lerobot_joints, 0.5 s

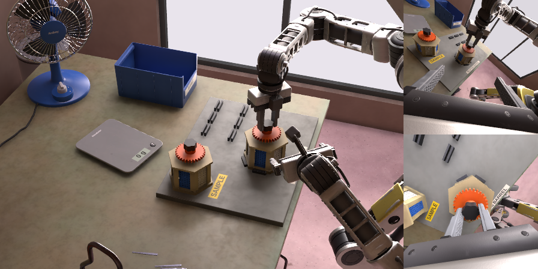R joints 77 55 -75 112 -96 97 127, 410 -228 851, 0 0 -100, -95 -32 0, 33. L joints 48 39 -28 110 -74 81 -22, 407 69 987, -4 -87 -50, -98 -7 21, 110. Torso joints 312. Base. Camera 774 1217 2006, -10 -77 -63, -99 13 -1
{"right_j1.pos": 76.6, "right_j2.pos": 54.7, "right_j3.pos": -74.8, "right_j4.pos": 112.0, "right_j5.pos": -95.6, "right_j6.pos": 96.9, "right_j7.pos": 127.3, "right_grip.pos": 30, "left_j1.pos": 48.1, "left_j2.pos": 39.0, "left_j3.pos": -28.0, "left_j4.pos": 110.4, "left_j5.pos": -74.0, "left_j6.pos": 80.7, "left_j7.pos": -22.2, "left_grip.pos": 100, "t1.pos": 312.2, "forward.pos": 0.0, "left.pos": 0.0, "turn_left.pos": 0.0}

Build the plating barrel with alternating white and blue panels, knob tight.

{"right_j1.pos": 76.4, "right_j2.pos": 54.7, "right_j3.pos": -74.9, "right_j4.pos": 111.9, "right_j5.pos": -95.9, "right_j6.pos": 96.7, "right_j7.pos": 128.4, "right_grip.pos": 73, "left_j1.pos": 48.1, "left_j2.pos": 39.0, "left_j3.pos": -28.0, "left_j4.pos": 110.4, "left_j5.pos": -74.0, "left_j6.pos": 80.7, "left_j7.pos": -22.2, "left_grip.pos": 100, "t1.pos": 312.1, "forward.pos": -0.2, "left.pos": 0.0, "turn_left.pos": 0.0}
